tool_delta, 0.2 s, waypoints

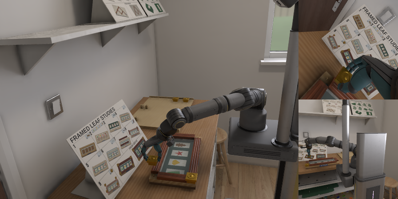R -31 601 866, 0 100 1, -96 0 28, 39, tips 12 12 104, 17 63 105, 3 64 105. Base. Camera 702, -3 36 93, 100 7 0

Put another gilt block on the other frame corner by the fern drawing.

R530497521500501497486t502522495i500486497m500492498
